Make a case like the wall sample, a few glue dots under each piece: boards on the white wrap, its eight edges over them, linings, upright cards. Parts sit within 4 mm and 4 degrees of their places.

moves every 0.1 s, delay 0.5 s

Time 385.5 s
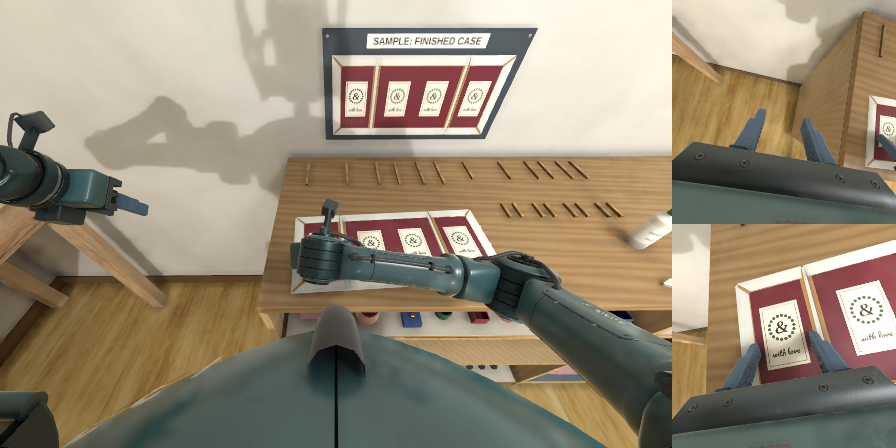C548 R492618333496579561600500507069e568586295 L407581328500586550600500500050e365538238 E500548

R500490500
hold
hold
hold
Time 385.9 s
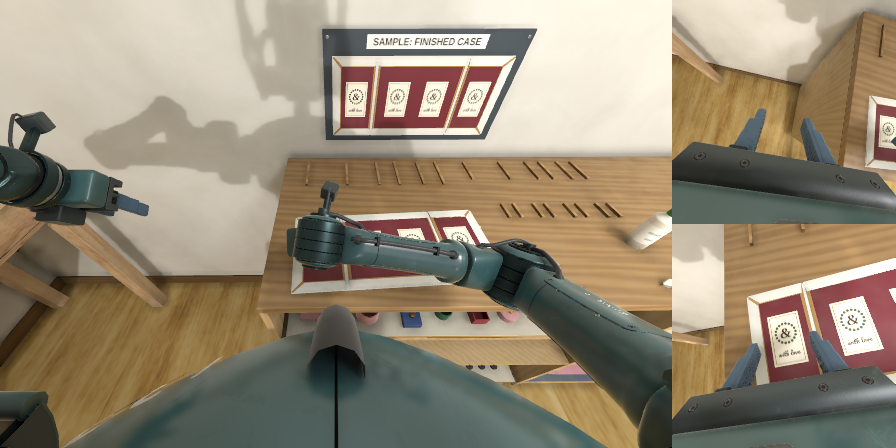C548 R492607332496579561600500507069e567582298 L407581328500586550600500500050e365538238 E500548

R506498500500500500540
R515497499500500500540
R528494499499500500538
R538492498498501499500
R545490498
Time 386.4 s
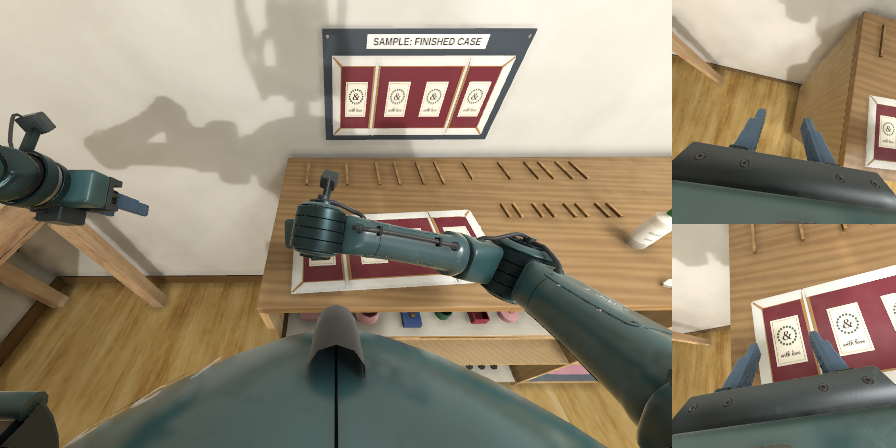C548 R492603332496579561600500507069e566580299 L407581328500586550600500500050e365538238 E500548

R547490498498501500500e545491488
R549490498498501500500
R550489498498501500500
R549489497498501500500
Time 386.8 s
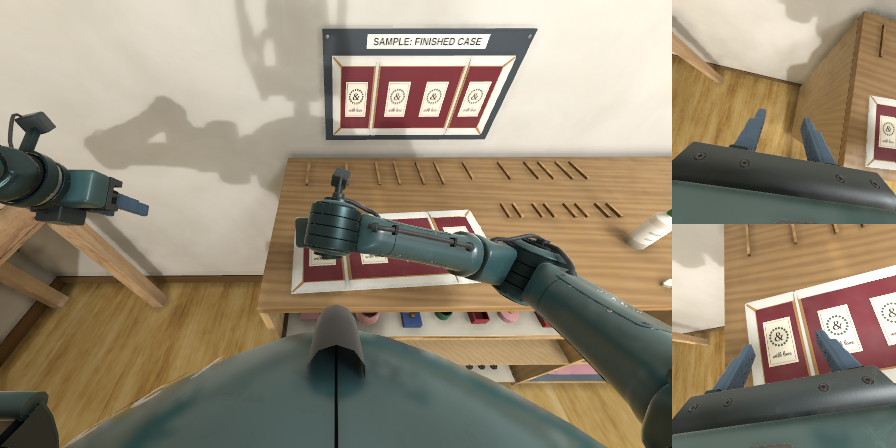C548 R500601332496580560600500507094e576580297 L407581328500586550600500500050e365538238 E500548

R548489497498501500500
R549489498498501499500
R550489498498501499500
R549489498498502500500e540473465
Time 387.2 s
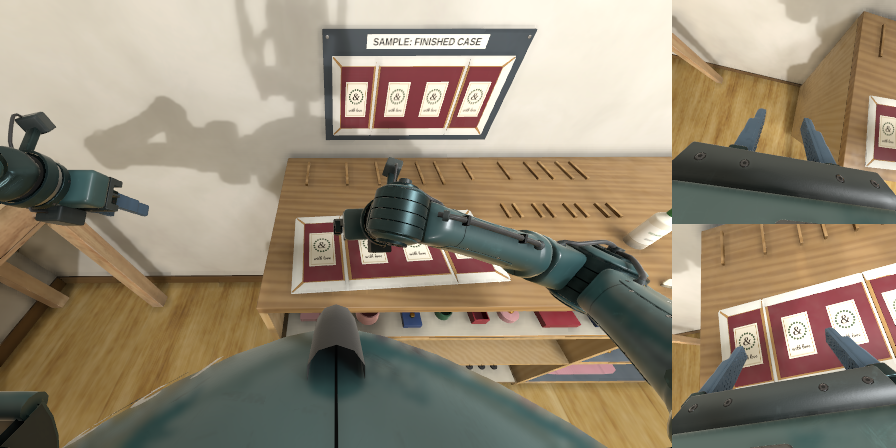C548 R521597331497581558600500505110e596576290 L407581328500586550600500500050e365538238 E500548

R549489498498502500500
R549489498498501500500
R549489498498501500500
R549489498498501500500
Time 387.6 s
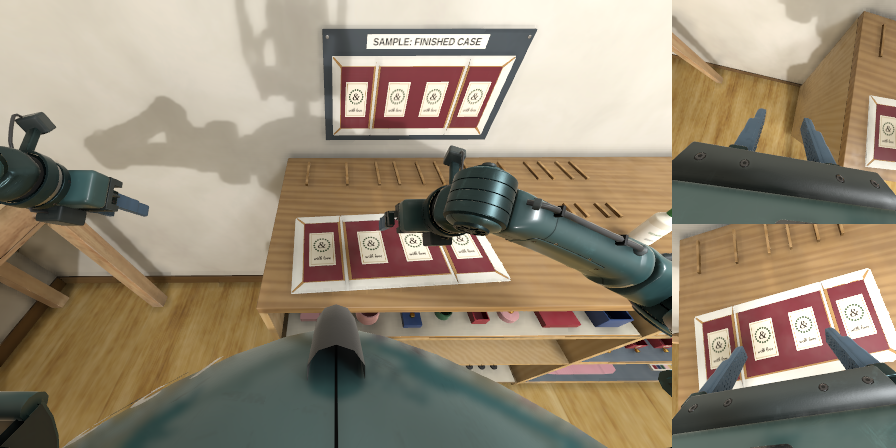C548 R540592331498583556600500504110e610571281 L407581328500586550600500500050e365538238 E500548

R549489498498501500500
R546489498
R542490498499501499500
R532493499499501499500
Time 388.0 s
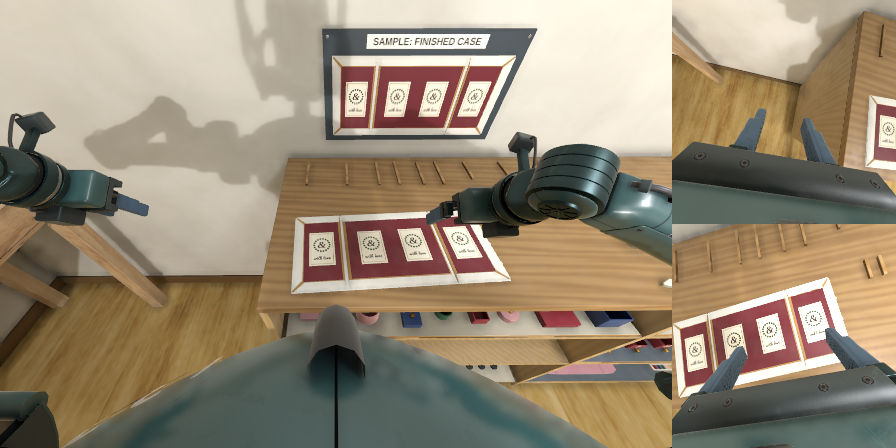C548 R564587330498585553600500502110e629555260 L407581328500586550600500500050e365538238 E500548

R520496500499501500500
R509498500
hold
hold
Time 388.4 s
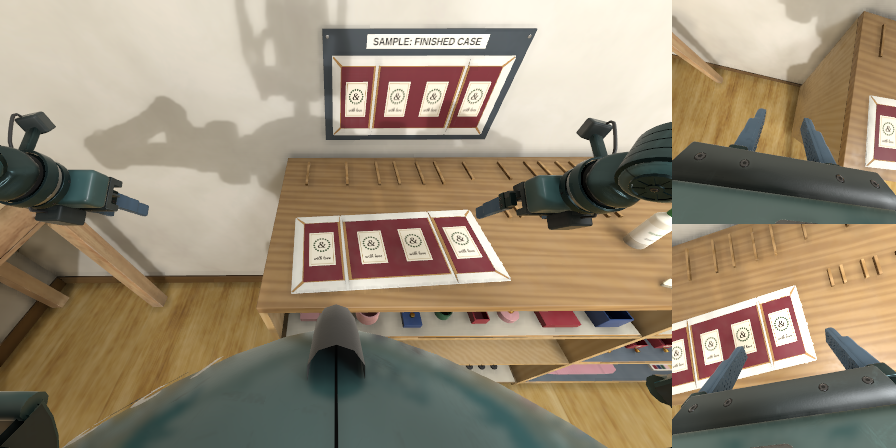C548 R585582329499586551600500501110e635540243 L407581328500586550600500500050e365538238 E500548

hold
L500500500500500500540
L500500500500500500540
L500500500500500500540
